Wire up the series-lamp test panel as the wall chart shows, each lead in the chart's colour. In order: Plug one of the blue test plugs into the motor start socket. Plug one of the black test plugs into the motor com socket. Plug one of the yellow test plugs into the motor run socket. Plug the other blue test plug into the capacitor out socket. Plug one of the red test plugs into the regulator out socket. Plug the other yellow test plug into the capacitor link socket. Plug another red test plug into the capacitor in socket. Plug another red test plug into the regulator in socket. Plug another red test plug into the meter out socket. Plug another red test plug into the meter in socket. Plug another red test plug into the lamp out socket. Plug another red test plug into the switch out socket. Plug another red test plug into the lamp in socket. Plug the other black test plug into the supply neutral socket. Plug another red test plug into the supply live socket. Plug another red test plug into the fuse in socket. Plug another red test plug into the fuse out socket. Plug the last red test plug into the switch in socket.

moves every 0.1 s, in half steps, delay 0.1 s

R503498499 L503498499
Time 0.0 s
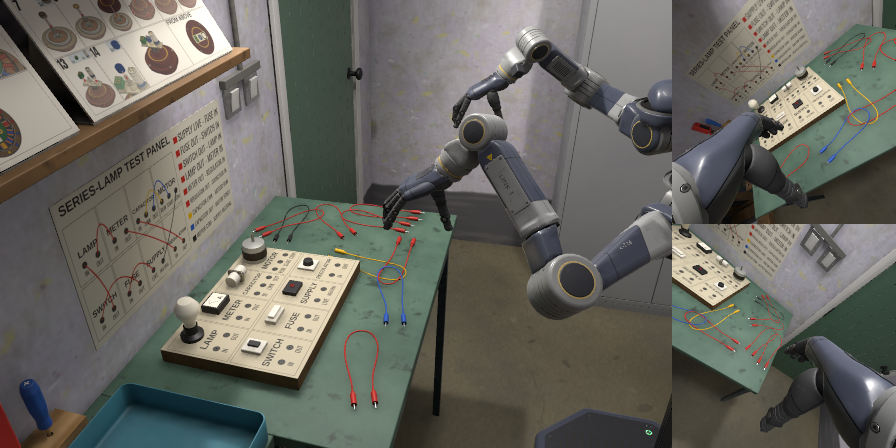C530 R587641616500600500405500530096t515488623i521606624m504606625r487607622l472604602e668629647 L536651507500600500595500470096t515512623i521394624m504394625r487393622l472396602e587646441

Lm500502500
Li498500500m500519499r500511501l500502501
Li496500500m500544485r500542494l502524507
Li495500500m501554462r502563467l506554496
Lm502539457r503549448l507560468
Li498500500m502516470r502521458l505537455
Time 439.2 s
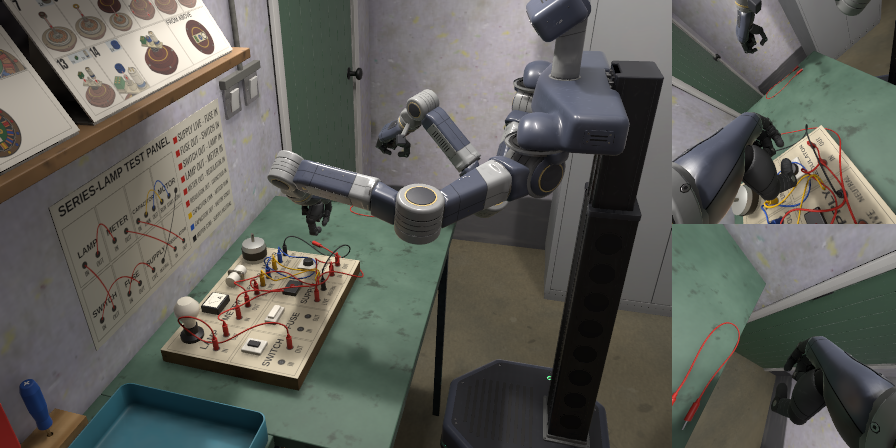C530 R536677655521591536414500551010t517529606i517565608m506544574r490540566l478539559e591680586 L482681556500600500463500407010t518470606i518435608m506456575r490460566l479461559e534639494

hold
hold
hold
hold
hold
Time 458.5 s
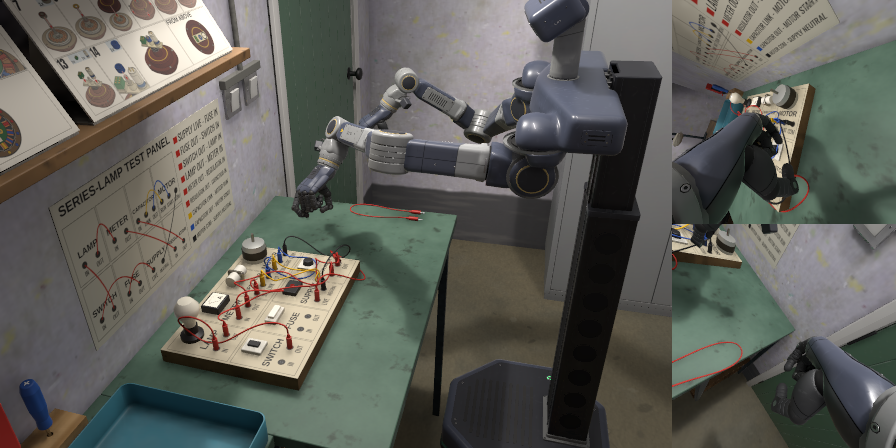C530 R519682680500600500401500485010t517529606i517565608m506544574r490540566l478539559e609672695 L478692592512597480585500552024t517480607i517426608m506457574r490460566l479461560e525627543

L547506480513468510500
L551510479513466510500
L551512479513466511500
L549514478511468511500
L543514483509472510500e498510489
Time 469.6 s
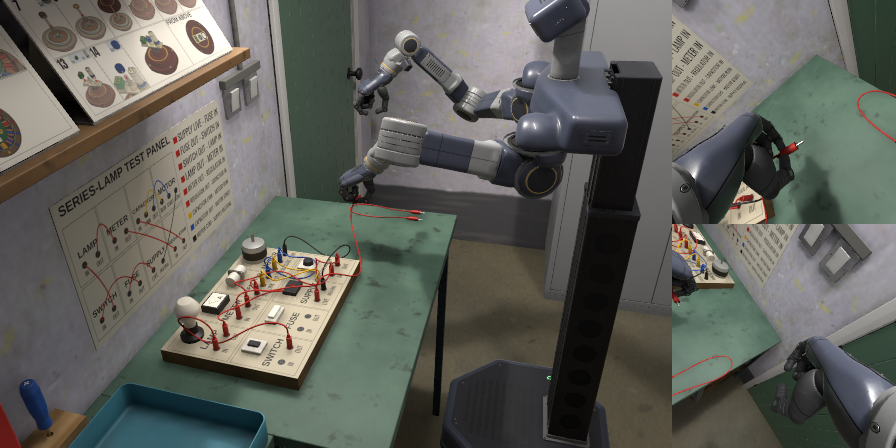C530 R519654680499600500401499485010t517529606i517565608m506544574r490540566l478539559e600655699 L501685602500600499594500467000t518464605i519444607m506455563r490459557l478459552e529611515

L431418451493504502500r500499499l500499499e504530452
L431422447493504502500e505522465
L429424444490504503500e503520475
L430428443489504506500e502514484
L432434439487506506500e500514489
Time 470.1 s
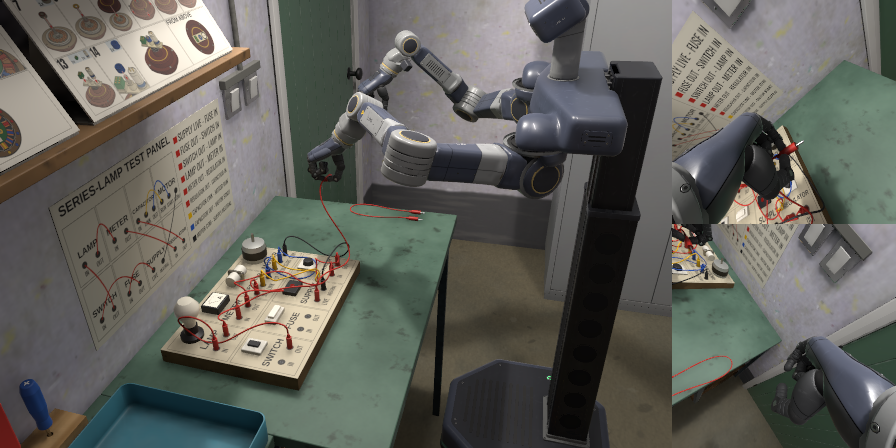C530 R519654680499600500401499485010t517529606i517565608m506544574r490540566l478539559e600655699 L482663588498600492593499464000t518464605i519444607m506455563r490458556l478458551e531616506

L430438432484506507500e500506494
L433446424484508509500e500508494
L434452416482510508500e502510490
L440466406479510509500e505510483
L448482398478510513500e510518469
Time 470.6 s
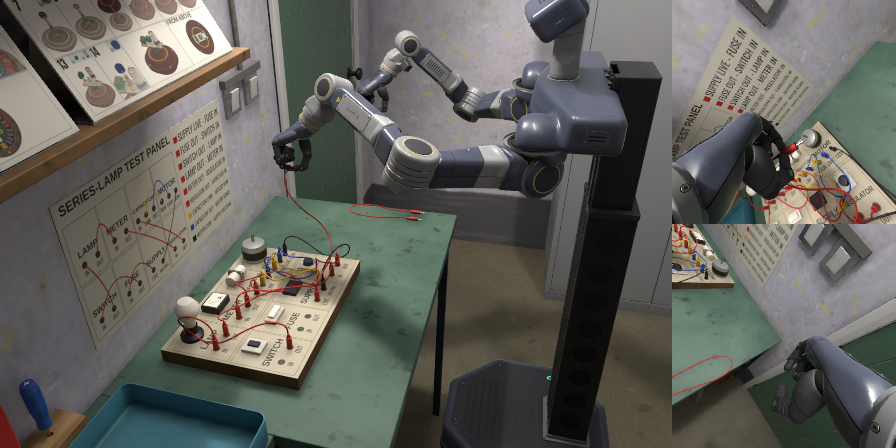C530 R519654680499600500401499485010t517529606i517565608m506544574r490540566l478539559e600655699 L462648567490597477590499457000t518464605i519444607m506455563r490458556l478458551e532619502

L458502389475512514500e514528458
L471522383475512514500e527528442
L484542386475512514500e537528433
L499558392477512515500e545534429
L513570402477512515500
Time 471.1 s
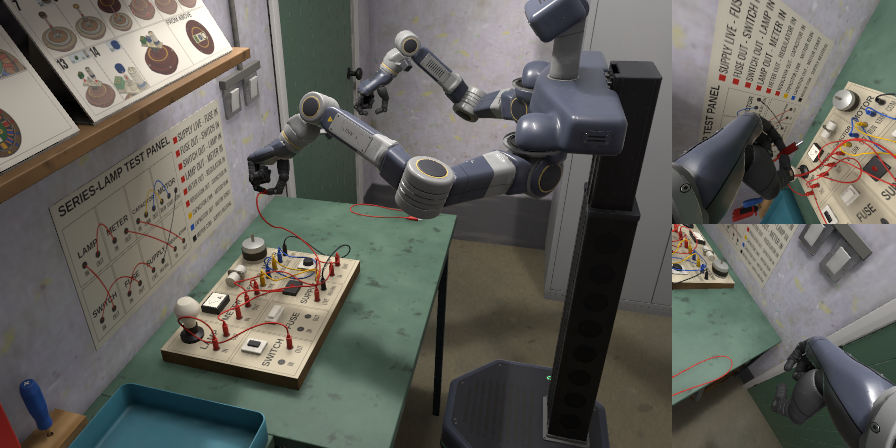C530 R519654680499600500401499485010t517529606i517565608m506544574r490540566l478539559e601655699 L452653536475587458585499447000t518464605i519444607m506455563r490458556l478458551e540626485

L522578410479512515500
L526578422482510514500
Re498498499 L529578432482510512500e558544452
L528574440485508511500
L527570448487508510500
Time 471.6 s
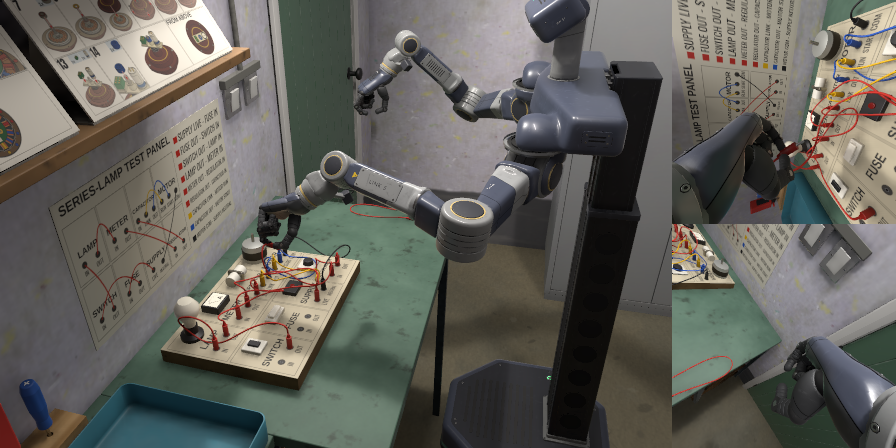C530 R519654680499600500401499485010t517529606i517565608m506544574r490540566l478539559e600654699 L457674513459574447579500439000t518464605i519444607m506455563r490458556l478458551e557639470

L525570452487508510500
L525572452487506510500
L523572453488506508500e546548486
L519570458491506505500e542544491
L512564464494504504500e533542498
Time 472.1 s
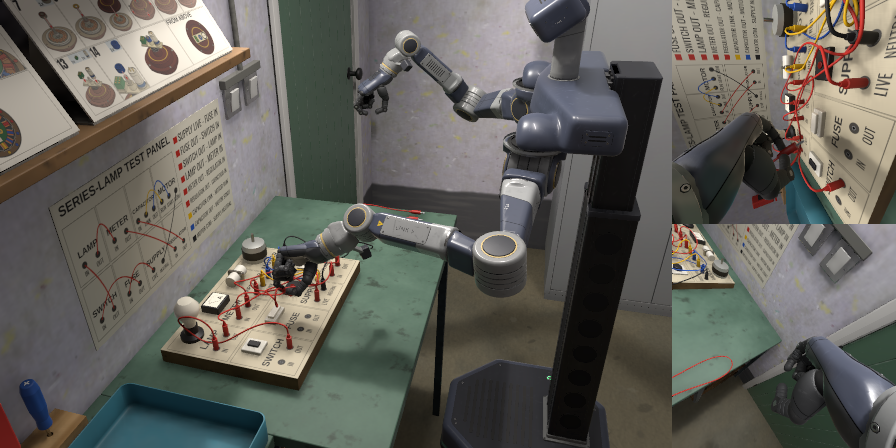C530 R519654680499600500401499485010t517529606i517565608m506544574r490540566l478539559e600655699 L463693500450564442575499434000t518464605i519444607m506455563r490458556l478458551e571653464

L506556472497502503500e525542503
L503546482e513532505
L504532491e507522505
L505518498e503512503
L504506501e499506502
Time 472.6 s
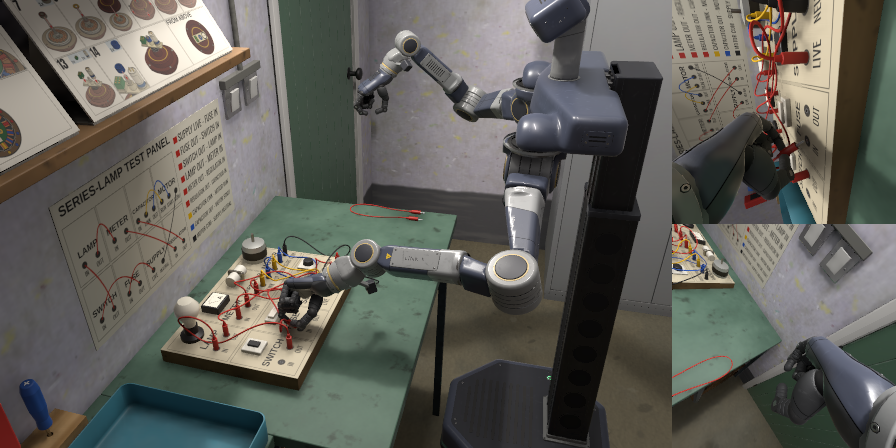C530 R519654680499600500401499485010t517529606i517565608m506544574r490540566l478539559e600655699 L464706494448562441574499433000t518464605i519444607m506455563r490458556l478458551e575661465

L502500501499500502500e497502501
hold
hold
hold
hold
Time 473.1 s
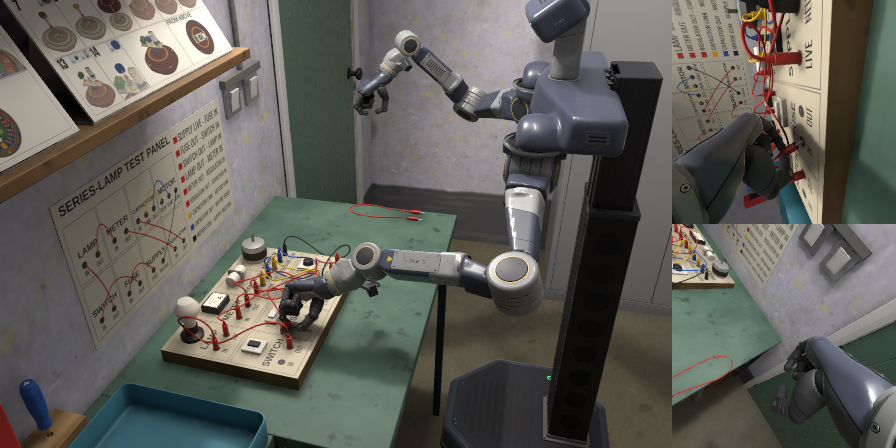C530 R519654680499600500401499485010t517529606i517565608m506544574r490540566l478539559e600655699 L464707494447562441574500433000t518464605i519444607m506455563r490458556l478458551e575661465

hold
L501498503
hold
hold
hold
L502496501
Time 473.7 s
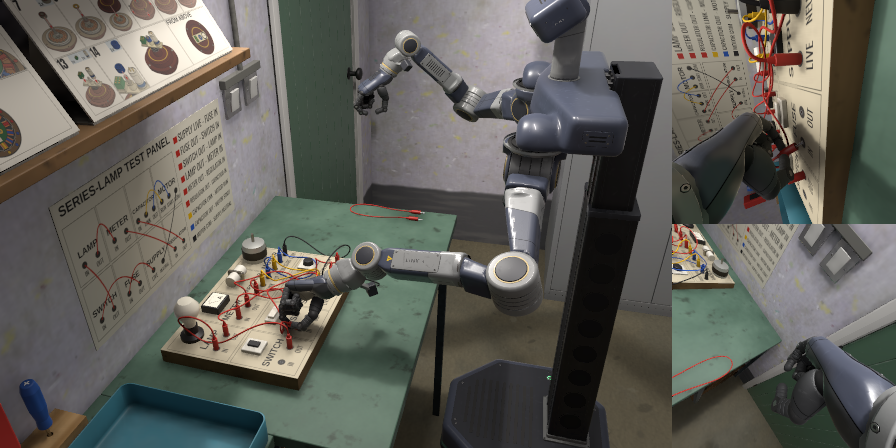C530 R519654680499600500401499485010t517529606i517565608m506544574r490540566l478539559e600655699 L464707495447562441574500433000t518464605i519444607m506455563r490458556l478458551e575661465

L502492501
L500492504
L502498507
hold
L504504501
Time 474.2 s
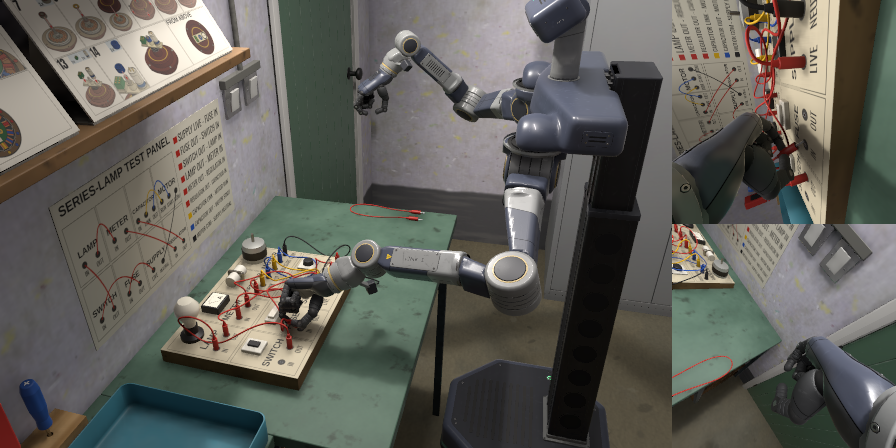C530 R519654680499600500401499485010t517529606i517565608m506544574r490540566l478539559e600655699 L464706496447562441574500433000t518464605i519444607m506455563r490458556l478458551e574661466

L508504501
L510504502
L509508504
L507512505
hold
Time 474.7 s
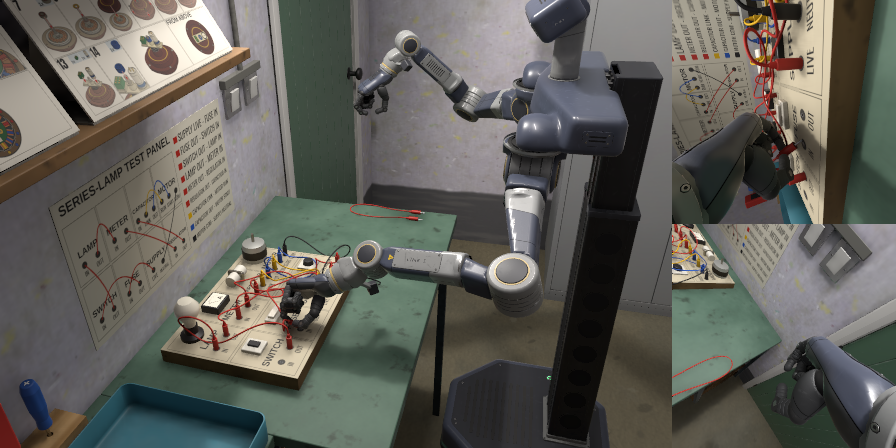C530 R519654680499600500401499485010t517529606i517565608m506544574r490540566l478539559e600655699 L465706496447561441574500433000t517464605i519443608m506455563r490458556l478458551e575662466

L507510505t502488494i503514490r500499500
hold
hold
L507498505
L506490502
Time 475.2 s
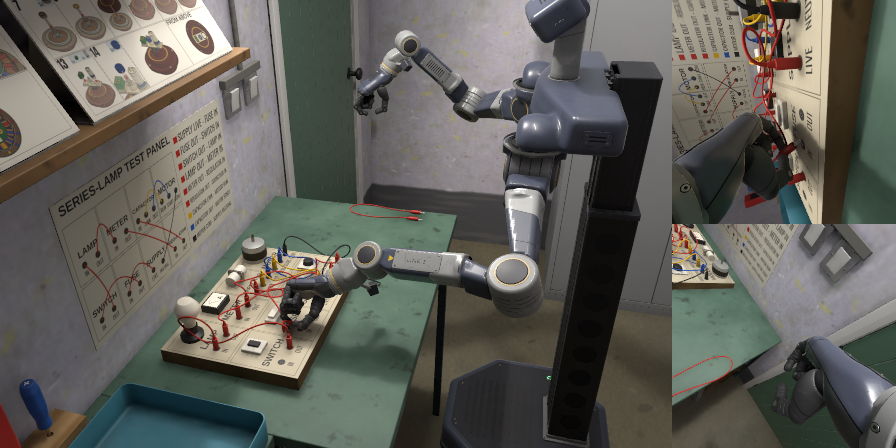C530 R519654680499600500401499485010t517529606i517565608m506544574r490540566l478539559e600655699 L465706496447562441574500433000t517464605i519443607m506455563r490457556l478458551e575662466

L503492497
L500494489
L498496484
L496498483
L499504491
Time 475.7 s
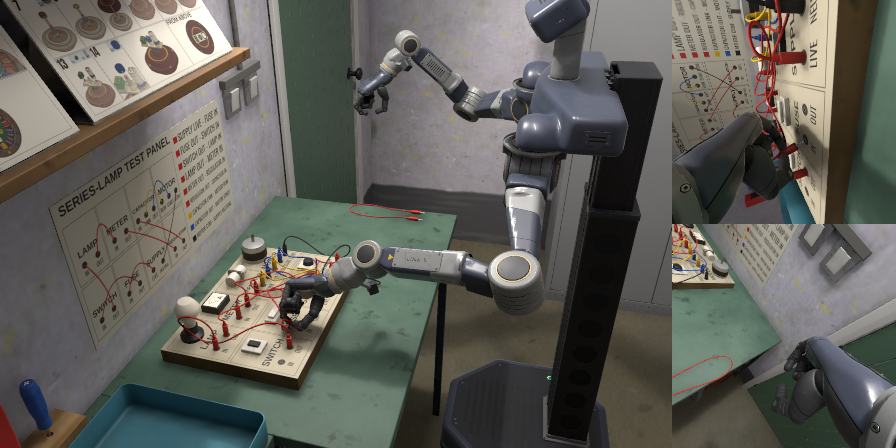C530 R519654680499600500401499485010t517529606i517565608m506544574r490540566l478539559e600655699 L464705493448562441574500433000t517464605i519444607m506455563r490457556l478458551e575660465

L503506499
L507504503
L511504504
L511508504
L509512506t503486493i503514492
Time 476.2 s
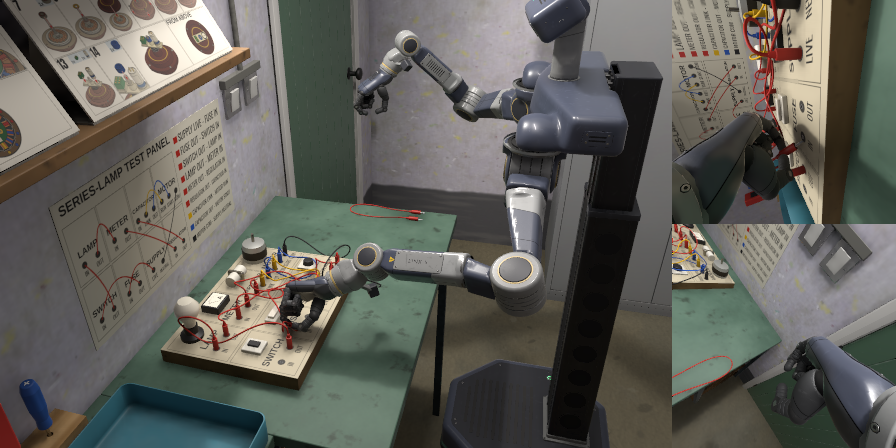C530 R519654680499600500401499485010t517529606i517565608m506544574r490540566l478539559e600655699 L465706493447561441574500433000t516464605i519443607m506455563r490457556l478458551e577661465

hold
hold
hold
L506502507
L504494506
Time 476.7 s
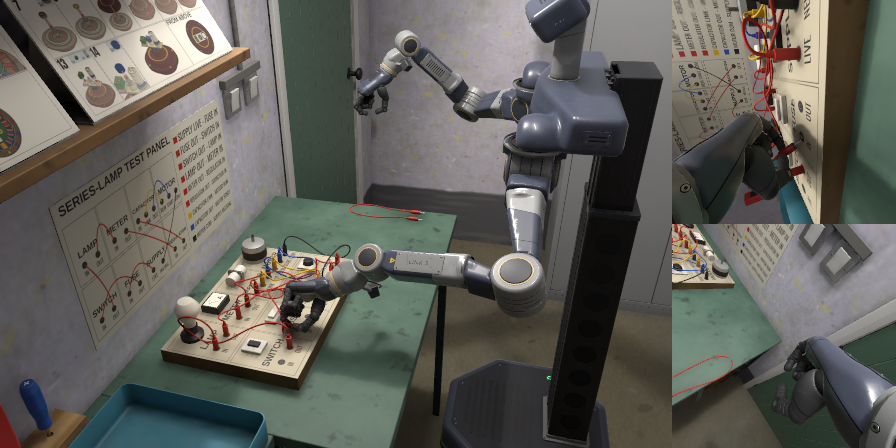C530 R519654680499600500401499485010t517529606i517565608m506544574r490540566l478539559e600655699 L465706493447561441575500433000t516463605i518443608m506455563r490457556l478458551e577661465

L498494506
L494498504
L497500501
L502502501
L507504503
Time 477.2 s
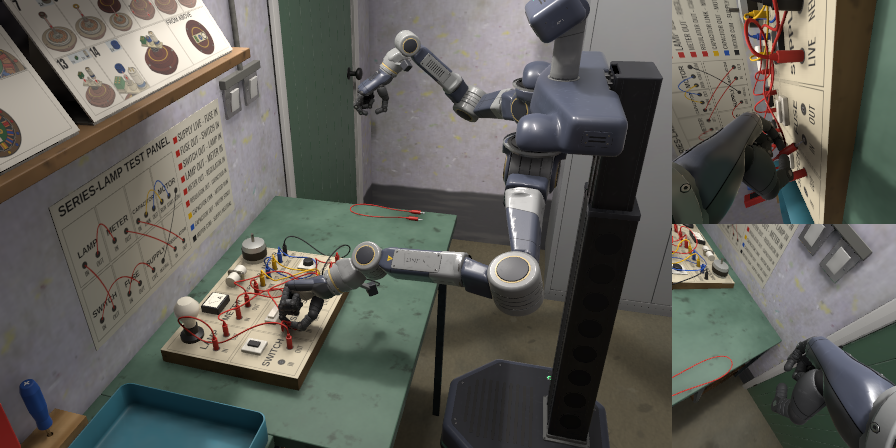C530 R519654680499600500401499485010t517529606i517565608m506544574r490540566l478539559e600655699 L464706494447562441574500433000t517463605i518443608m506455563r490457556l478458551e575661465

L509504504502500501500
L507504503
L504506501
L504506501
hold
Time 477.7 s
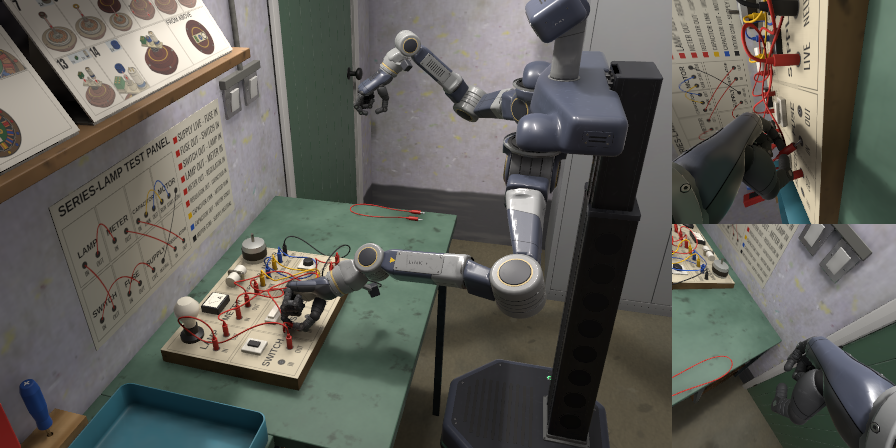C530 R519654680499600500401499485010t517529606i517565608m506544574r490540566l478539559e600655699 L465707494447562442574500433000t517463605i518443608m506455563r490457556l478458551e576663465

L504502501t502485492i503515491
hold
hold
hold
hold
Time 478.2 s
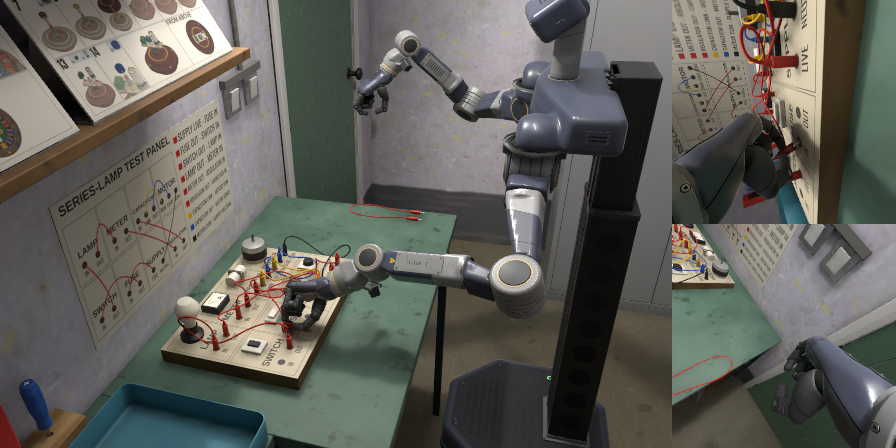C530 R519654680499600500401499485010t517529606i517565608m506544574r490540566l478539559e600655699 L465708495447562442574500433000t516463606i519443609m506455563r490457556l478458551e577663465

L505498504
L508496507t503488494i502513492
L512496509501500498500t503490495i502512493
L513496511503500497500t503491495i502511494
L512498513504500495500
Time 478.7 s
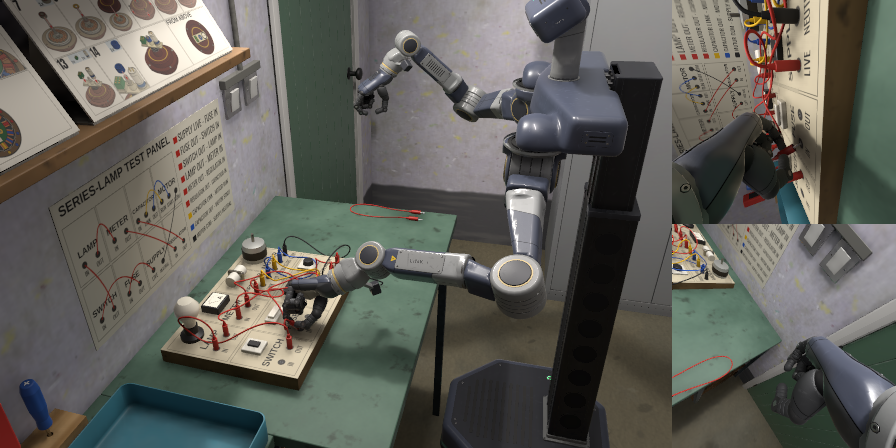C530 R519654680499600500401499485010t517529606i517565608m506544574r490540566l478539559e600655699 L467706496448563442575500433000t517463606i521443609m506455563r490457556l478458551e577662465

L514500514507500494500t502492496i500510494
L516502515509502493500
L514504514510500491500t502492496
L510504508e493484497
hold
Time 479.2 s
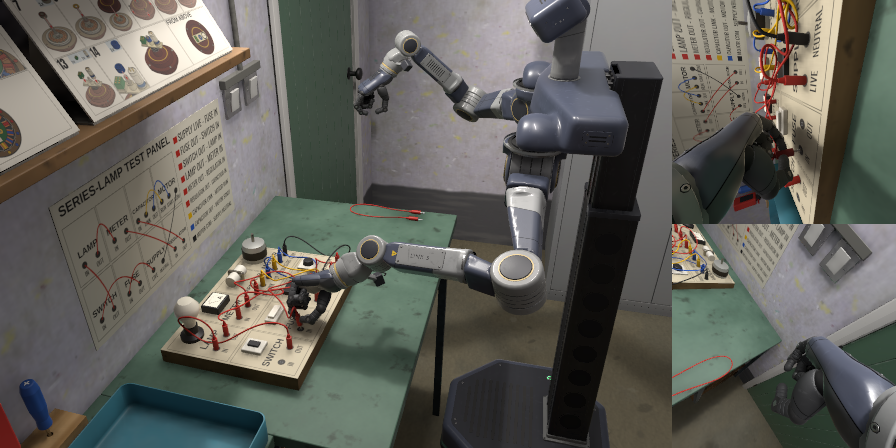C530 R519654680499600500401499485010t517529606i517565608m506544574r490540566l478539559e600655699 L469706499452569447575501433000t516464606i520443609m506455563r490457556l478458551e576659464

hold
Lt502492496i500509495
L504500500t503490495i501511493l500500501
L504504500t503484491i503517489m500500501r500500501
L504510500t504479487i505521485
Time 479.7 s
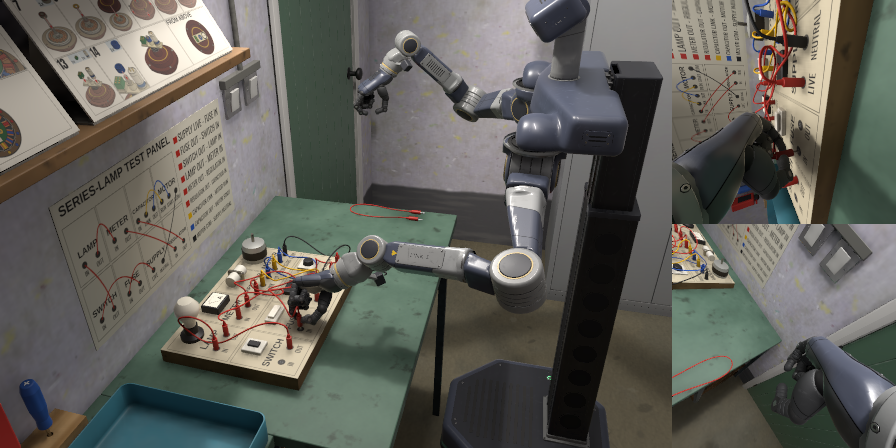C530 R519654680499600500401499485010t517529606i517565608m506544574r490540566l478539559e600655699 L470707499452569447575501433000t516464606i518443609m506455563r490457556l478458551e576659464

L505514498t504479486i505521484
L505516498r500500499
L505516498t504479486m500500499l501500499
L507518498
L505518498
